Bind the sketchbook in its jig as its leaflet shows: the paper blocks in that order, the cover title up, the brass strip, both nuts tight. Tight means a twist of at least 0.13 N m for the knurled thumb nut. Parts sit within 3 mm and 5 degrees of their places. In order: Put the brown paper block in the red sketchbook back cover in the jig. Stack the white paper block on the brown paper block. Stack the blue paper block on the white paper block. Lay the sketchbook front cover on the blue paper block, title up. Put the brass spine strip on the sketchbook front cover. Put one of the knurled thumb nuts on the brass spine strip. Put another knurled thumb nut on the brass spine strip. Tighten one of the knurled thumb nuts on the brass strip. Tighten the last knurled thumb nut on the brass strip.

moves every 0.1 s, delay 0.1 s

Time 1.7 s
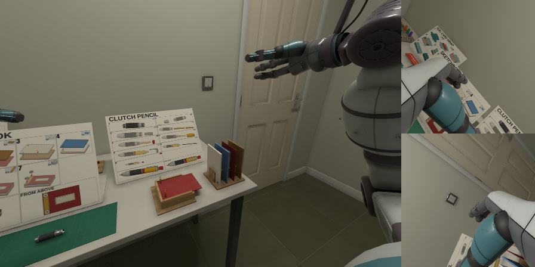C520 R540490373412514545547520586119t521486652i530630654m506630655e632576333 L402515315523531592597495477119t521513652i530370654m506370654e368583199 E454520

hold
E510502
E534509
E568518
E602526
E625532
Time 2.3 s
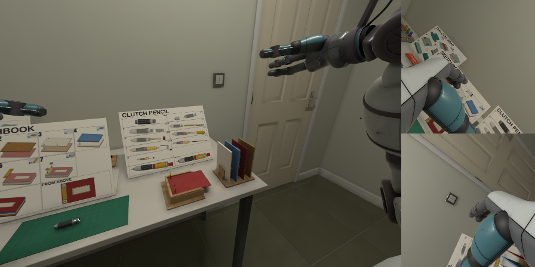C522 R561489366420514558560520578119t521486652i530630654m506630655e646575313 L416514328537531588593495463119t521513652i530370654m506370654e365582220 E463523

E631533
E619530
E589523
E553514
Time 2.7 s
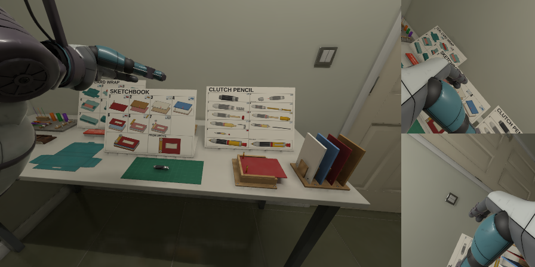C528 R617486325454514587588520543119t521486652i530630654m506630655e669572240 L470511356572531562567495426119t521513652i530370654m506370654e376579281 E489529

hold
hold
hold
hold
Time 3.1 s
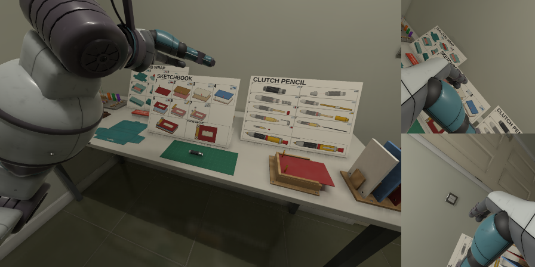C531 R632485303470514594594520527119t521486652i530630654m506630655e669571209 L494510360582531548552495415119t521513652i530370654m506370654e388578303 E500532

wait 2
R500499500 L500499500
R500497500 L500496500e506502501
R500493499e499495503 L500492499e512503501
R500488499e499491505 L500488499e515501500
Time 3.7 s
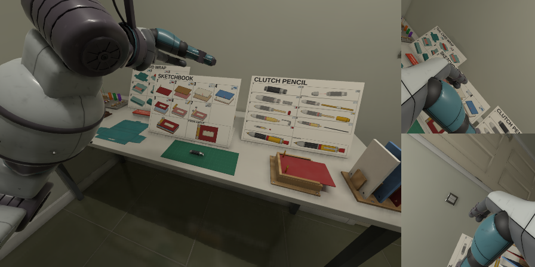C531 R632485302471514594594520526119t521486652i530630654m506630655e669571209 L494509360582530548552495415119t521513652i530370654m506370654e389579304 E500532

R500484499e499487504 L501485499e514497499
R500481499e499483502 L500480499e514492499
R500478499e500479501 L501477499e514488498
R500474500e500476501 L500474500e514485499
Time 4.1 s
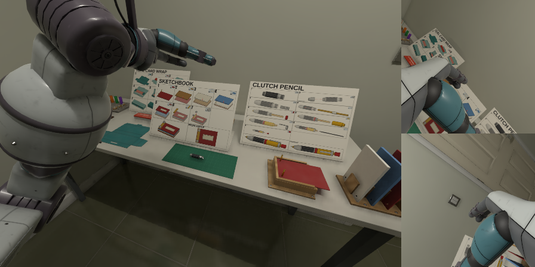C531 R633485304470514594594520526119t521486652i530630654m506630655e669572213 L494509362582530548552495415119t521513652i530370654m506370654e396585306 E500532

R500470500501500500500e501472502 L500471500e514482500
R500471500e501472502 L500471500e513481500
R500473500e501474501 L500473500501500500500e511481499
R500476500e501476501 L500476500e509483498
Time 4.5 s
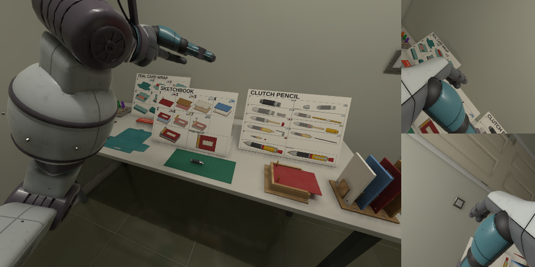C531 R632484307470514595594520527119t521486652i530630654m506630655e669573216 L494508364582530548552495415119t521513652i530370654m506370654e400588308 E500532

R500479500e500479500 L500479500e507484498
R499481500e500480500 L500480500e507484498
R500479500e500479501 L500479500e507483499
R500478499e500478501 L500478500e507482499
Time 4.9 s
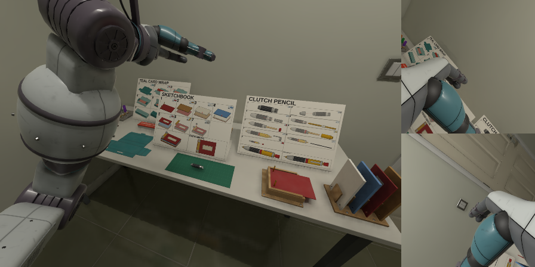C531 R632484309470514595594520527119t521486652i530630654m506630655e669572218 L494508366582530548552496414119t521513652i530370654m506370654e403589310 E500532

R500478499e500479501 L500478500e506482498
R500480500e499480501 L500480500e506482497
R500477500e500478501 L500478500e507481498
R500477500e500477500 L500477500e507480498
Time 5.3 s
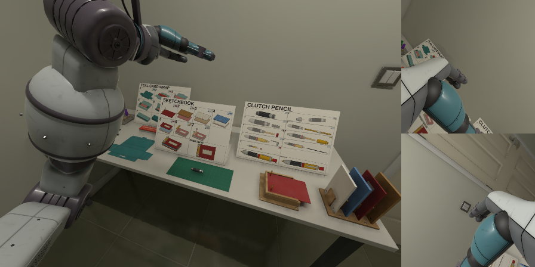C531 R632484311470514595594520527119t521486652i530630654m506630655e669571221 L494508368582530548552496414119t521513652i530370654m506370654e407590311 E500532

R500475499e500476500 L500475499e507479498
R500477499e499478501 L500476499e505479497
R500476499e499477501 L500475500e506479497
R500476500e499477500 L500475500e506478497
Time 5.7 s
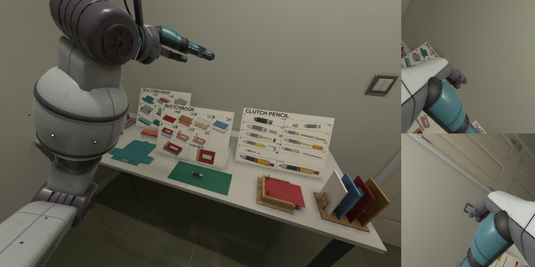C531 R632484313470513595594520527119t521486652i530630654m506630655e669572224 L494508371582530548552496414119t521513652i530370654m506370654e409592313 E500532

R500476500e499477500 L501476500e506479496
R500476499e499478500 L501476499501499500500e505479495
R500476499501500500500e499478500 L500475499e505479494
R500476499e499478500 L499475499e505478494
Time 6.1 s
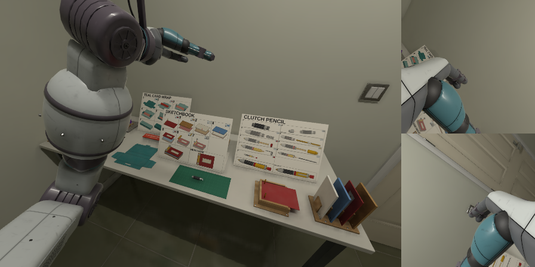C531 R632485316470513595594520527119t521486652i530630654m506630655e668574227 L494508374582530549552497415119t521513652i530370654m506370654e411595314 E500532

R500478499e498480500 L500478499e505480493
R500479499e498480500 L500478499e505480492
R500477499e498478499 L500476499e505479491
R500476499e498477499 L500475499e505478490
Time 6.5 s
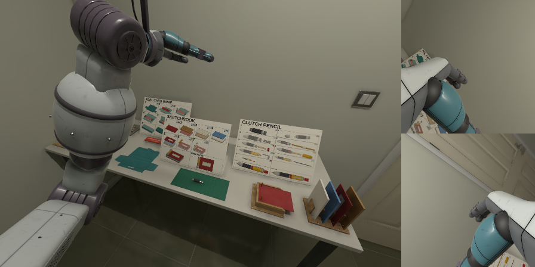C531 R632486320470513595594520527119t521486652i530630654m506630655e668576232 L494510378582530549552497415119t521513652i530370654m506370654e413597316 E500532

R500477499e497478499 L500477500e505479488
R500478499e497478499 L500478500e506479487
R500477500e497478498 L500478500e507479486
R500479501e496479498 L500479500500500500500e508480484
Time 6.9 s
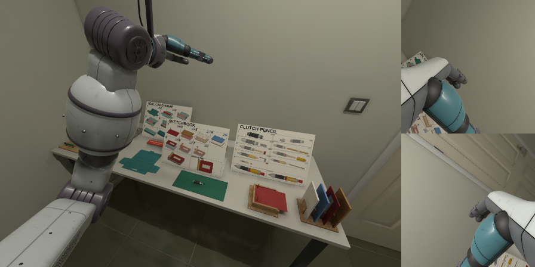C531 R632488327470513595594520527119t521486652i530630654m506630655e667579239 L494512385582530549552497415119t521513652i530370654m506370654e415600319 E500532

R500483501e495483498 L500484501e507483481
R500487502499500500500e494487498 L500489502e506486479
R500492503e494491500 L500494502499500500500e508491483
R499497504499500500500e495495503 L500499503e510497489
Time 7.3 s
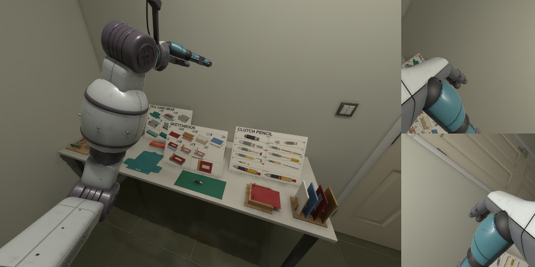C531 R632492339470513595594520527119t521486652i530630654m506630655e665582249 L494516396582530549552497414119t521513652i530370654m506370654e418603323 E500532

R500502505e497499505 L500505504498500500500e510503496
R500501504499500500500e499499504 L500502503e507502500
L500498501
hold
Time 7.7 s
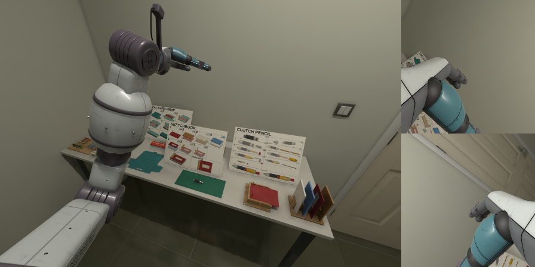C531 R632494343470515594594520527119t521486652i530630654m506630655e663583252 L494519400582531548551495414119t521514652i530370654m506370654e421605322 E500532

hold
hold
E506500
E526501
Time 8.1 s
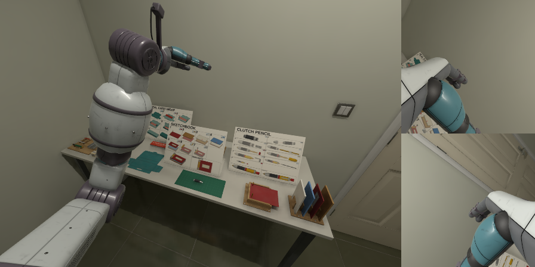C531 R632494343470515594594520527119t521486652i530630654m506630655e663583253 L494519400582530548552495414119t521514652i530370654m506370654e421605323 E500532

E557503
E592504
E623506
L500498499 E643507
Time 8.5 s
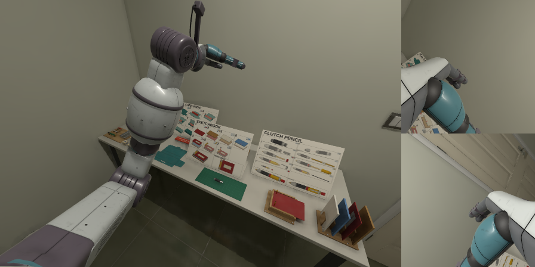C532 R655494309493515599598520504119t521486652i530630654m506630655e664583214 L534519397591531528530495405119t521514652i530370654m506370654e445605338 E513533

E650507
E643507
E623506
E591505
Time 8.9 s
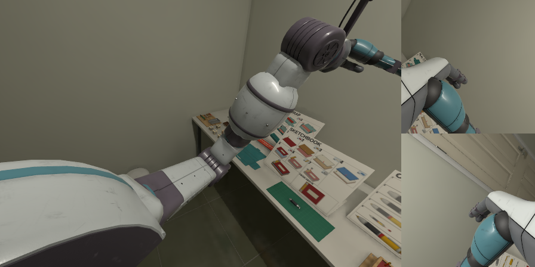C533 R674493208550515586583520448119t521486652i530630654m506630655e628582124 L623518349591531471472495404119t521514652i530370654m506370654e517604350 E548534

hold
hold
hold
hold
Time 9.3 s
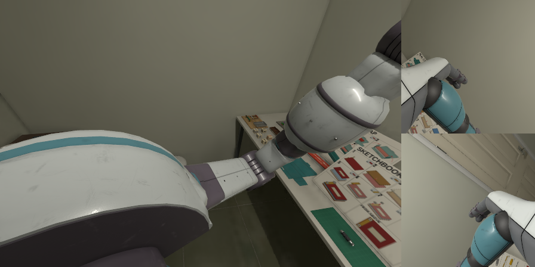C534 R664493167569515571568520430119t521486652i530630654m506630655e600582097 L649517316581530450449495414119t521514652i530370654m506370654e546604343 E562535

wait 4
Ri498500500m500488500
Ri495500500m500458491
Ri493500499m501432464
Ri494500499m503439445
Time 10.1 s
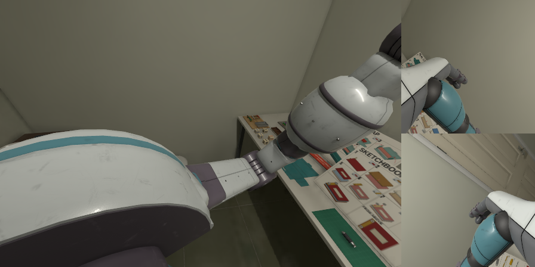C534 R664493166569515571568520429115t521486652i528629654m506615654e599582096 L649517315581530450449495414119t521514652i530370654m506370654e547604343 E562535

Rm501466453
Rm501491472
Rm501498489
hold
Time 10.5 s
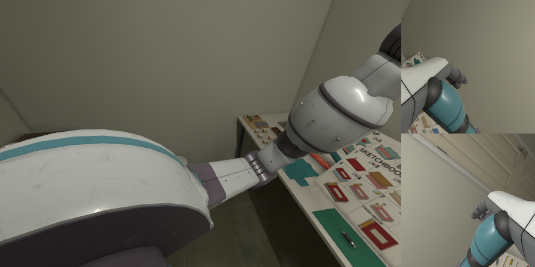C534 R664493166569515571568520429085t521486652i522629653m508555596e599582096 L649517315581530450449495414119t521514652i530370654m506370654e547604343 E562535

hold
R507504502498499501500m500500499
R517508504495498503500
R531514508491496506500
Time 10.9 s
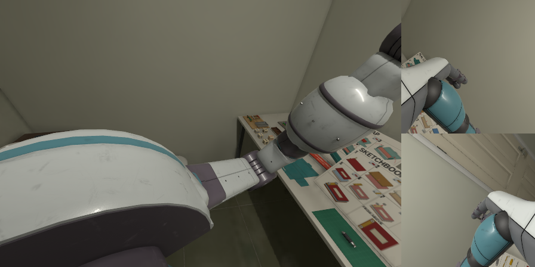C534 R666494167568517571568520430085t521486652i522629653m509554593e599581096 L649517315581530450449495414119t521514652i530370654m506370654e547604343 E562535

R541517511488494508500
R548522513486492509500
R550523514486492509500
R545520512487493508500e497461487
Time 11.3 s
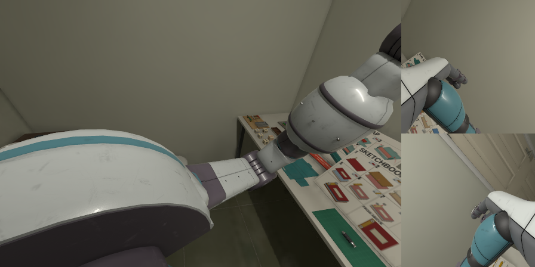C534 R679501171561533572572516432085t521486652i522629653m508554593e598574092 L649517315581530450449495414119t521514652i530370654m506370654e547603343 E562535

R537516510489494507500e499463490
R532514508490495506500e509480503
R535517509490495506500e527504525
R540517512490494506500e538515540
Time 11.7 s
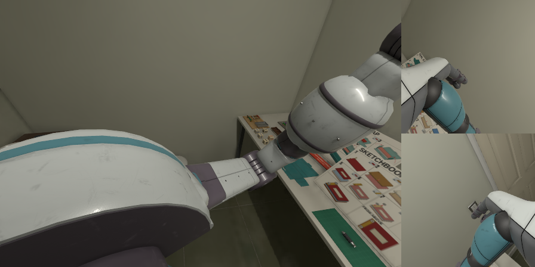C534 R695509175550552570576513436085t521486652i522629653m508554593e599560090 L649517315581531450449495414119t521514652i530370654m506370654e547604343 E562535

R544521515488493508500e538510542
R549523516486493509500
R551522516485493509500
R552524517485492509500
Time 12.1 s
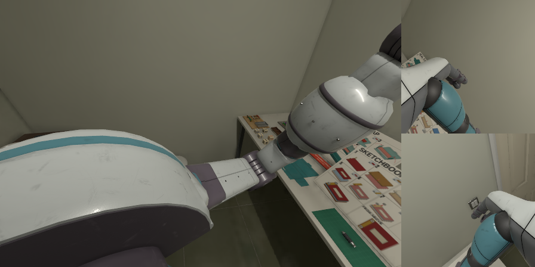C534 R711518180536567564581512442085t521486652i522629653m508554593e613564106 L649517315581531450449495414119t521514652i530370654m506370654e546603342 E562535

R552525518484492509500
R551525517485493508500
R547522515486494507500
R536518511489496506500
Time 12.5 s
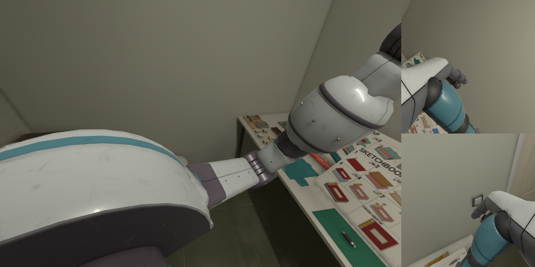C534 R732528186519583552586512450085t521486652i522629653m508554593e627559126 L649517315581531450449495414119t521514652i530370654m506370654e547603343 E562535

R523511507492497503500
R511505503
hold
hold
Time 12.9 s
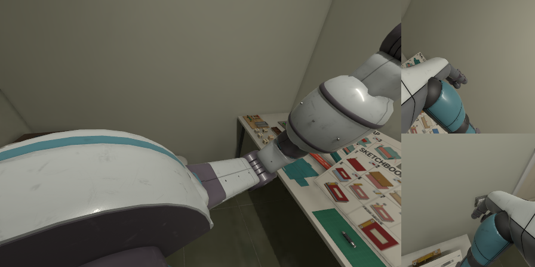C534 R742534189511590543588512453085t521486652i522629653m508554593e632554137 L649517315581530450449495414119t521514652i530370654m506370654e546603342 E562535

R499500499500501500500
hold
hold
hold
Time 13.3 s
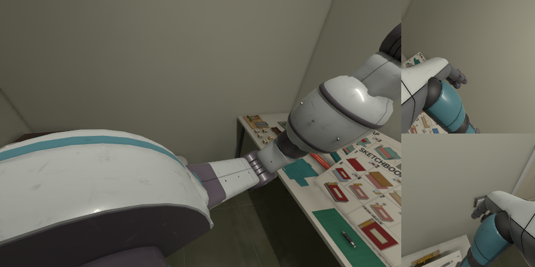C534 R742534189512590543587511452085t521486652i522629653m508554593e632554137 L649517315581530450449495414119t521514652i530370654m506370654e547603343 E562535

hold
R500500499
hold
E495500
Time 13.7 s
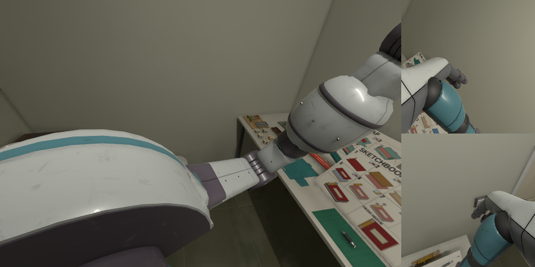C534 R742534189512590543587511452085t521486652i522629653m508554593e632554137 L649517315581530450449495414119t521514652i530370654m506370654e547603343 E562535

E478500
E452501
E421502
E391504
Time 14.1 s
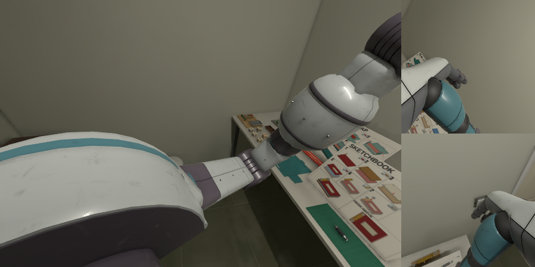C534 R745534214507590544592511462085t521486652i522629653m508554593e641554151 L639517330586530459458495409119t521514652i530370654m506370654e535603347 E556535

E365505
E344506
E330506
E324506
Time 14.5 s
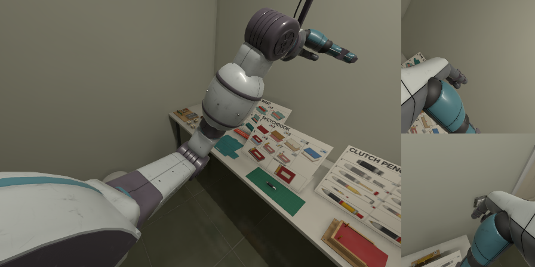C535 R717534343483590541598511515085t521486652i522629653m508554593e661554235 L566517388595530509511495401119t521514652i530370654m506370654e468603348 E525536

E325506
E334505
E349505
E371504
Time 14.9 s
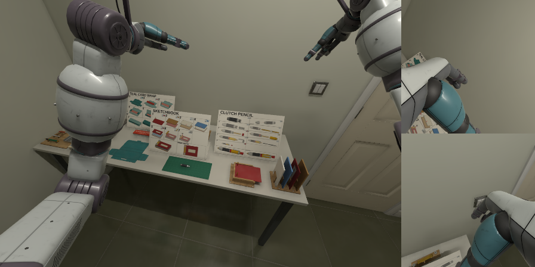C537 R607533449462590523571511570085t521486652i522629653m508554593e626553329 L460516396571530563567495426119t521514652i530370654m506370654e404603306 E489538

E399503
E431502
hold
hold
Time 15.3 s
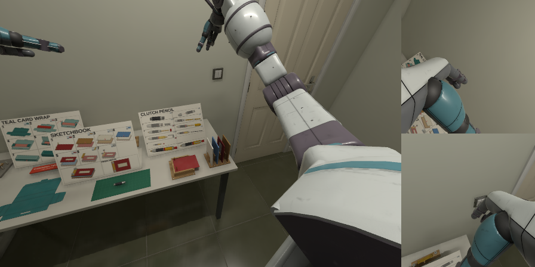C538 R494533474456590504531511594085t521486652i522629653m508554593e566553375 L387516359534530589594495465119t521514652i530370654m506370654e380602253 E461538

hold
hold
hold
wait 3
R503506497500499498500
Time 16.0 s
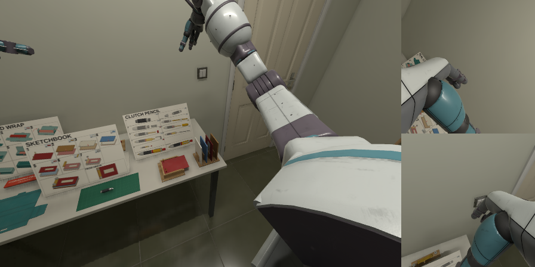C538 R480533473456590501525511596085t521486652i522629653m508554593e557553379 L380516352529530591596495471119t521514652i530370654m506370654e378602246 E458538

R506514494501497495500
R511526489501495490500
R514534484502494487500e526512494
R517542481502493485500e532513492
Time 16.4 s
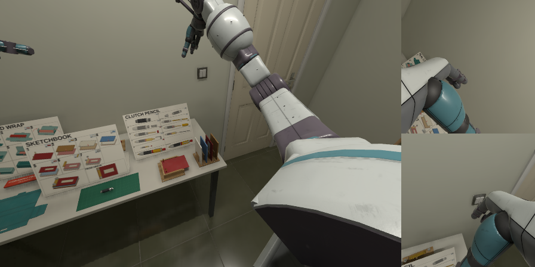C538 R483540470465594500521508597085t521486652i522629653m508554593e561555378 L380516352529530591596495471119t521514652i530370654m506370654e378602246 E458538

R518544479502492484500e534513491
R519547478501491483500
R519547478501491483500
R519546479501491483500
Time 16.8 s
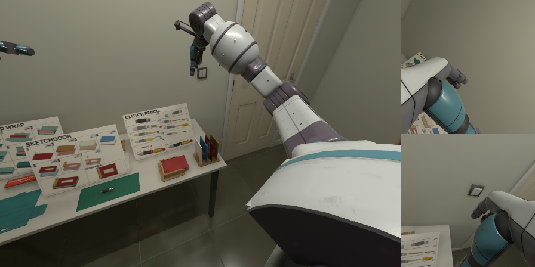C538 R491559461487599501511500599085t521486652i522629653m508554593e575561375 L380516352529530591596495471119t521514652i530370654m506370654e378602246 E458538

R519547478502491482500
R519549478501491482500
R519548478501492483500
R519548478501492483500
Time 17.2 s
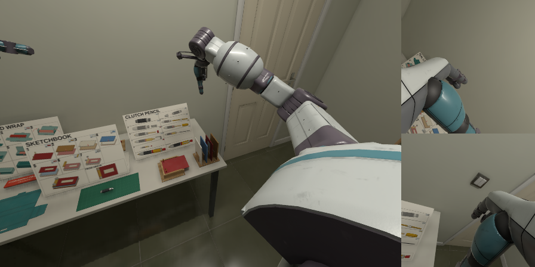C538 R500578453511599505498496600085t521486652i522629653m508554593e587565370 L380516352529530591596495471119t521514652i530370654m506370654e378602246 E458538

R518548477502492483500e525499488
R519548477502491483500
R519548477502492483500
R519550477501492483500
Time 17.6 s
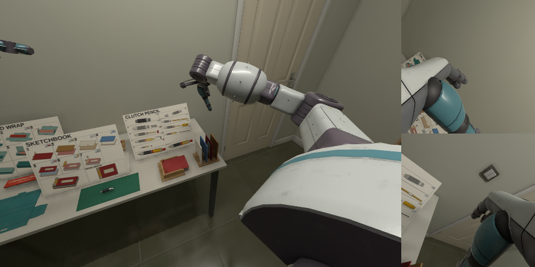C538 R510600443536593512484494599085t521486652i522629653m508554593e599565364 L380516352529530591596495471119t521514652i530370654m506370654e378602246 E458538

R519550478501492483500
R519549478502491483500
R519549477502492482500
R518547478502492483500
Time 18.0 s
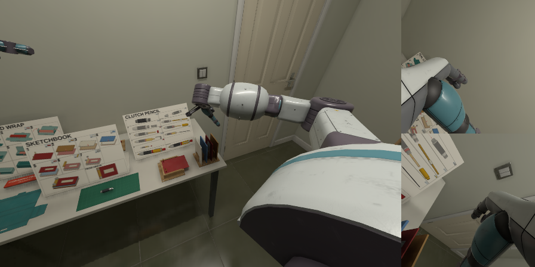C538 R518617435553583519472496596085t521486652i522629653m508554593e604567361 L380516352529530591596495471119t521514652i530370654m506370654e378602246 E458538

R516542480501493485500
R513532485501495489500
R509522490501497493500
R505512495500498496500
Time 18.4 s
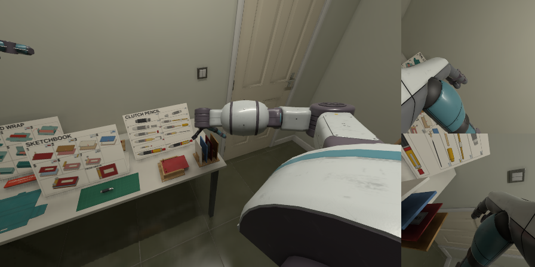C538 R525632428565571526464499593085t521486652i522629653m508554593e607569359 L380516352529530591596495471119t521514652i530370654m506370654e378602246 E458538

hold
hold
hold
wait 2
R495505502
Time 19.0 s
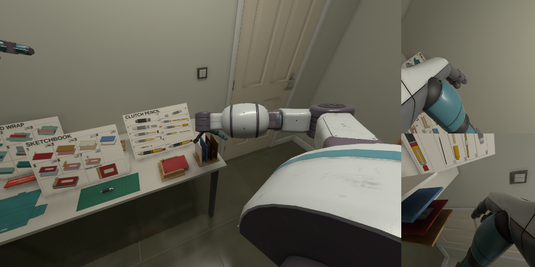C538 R525634427567569527462500593085t521486652i522629653m508554593e607570358 L380516352529530591596495471119t521514652i530370654m506370654e378602246 E458538

R489512504e489508505
R486523505500499500500
R487529505500499500500
R492532502
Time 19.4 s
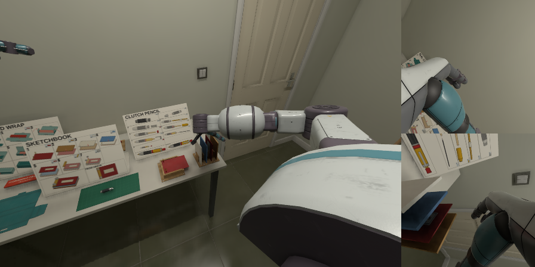C538 R522638429567570527462500593085t521486652i522629653m508554593e604573360 L380516352529530591596495471119t521514652i530370654m506370654e378602246 E458538

R496529500
R500522500
R501515499
R501507500
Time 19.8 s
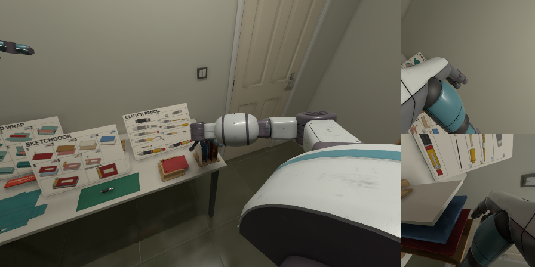C538 R520650429567570527462501593085t521486652i522629653m508554593e600579360 L380516352529530591596495471119t521514652i530370654m506370654e378602246 E458538

hold
hold
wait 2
Rt500501500i499493502
Rt500504501i499488502
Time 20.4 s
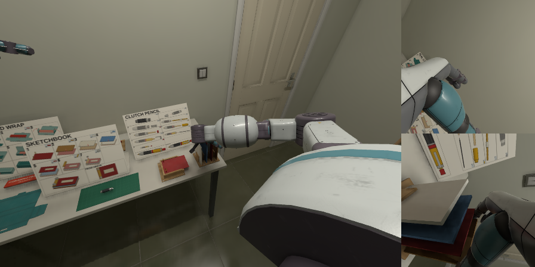C538 R520651429567570527462501592085t521486652i522629653m508554593e600580360 L380516352529530591596495471119t521514652i530370654m506370654e378602246 E458538

Rt500507502i500486502
Rt500510501i500488500
Rt500511501i500495500
Rt500508502i500493501m500500499
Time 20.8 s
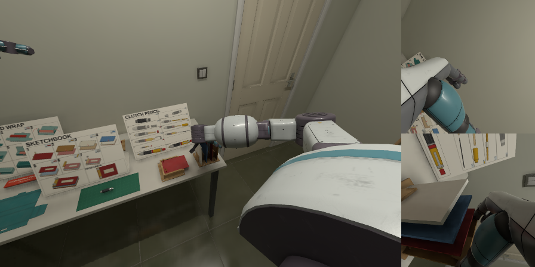C538 R520651429566570527462501592073t522492653i521616655m508554593e600580360 L380516352529530591596495471119t521514652i530370654m506370654e378602246 E458538

Rt500517503i501481502m500500496
Rt500528503i502469501
Rt500530503i502469500m500500496
Rt500531502i502468500m500500496
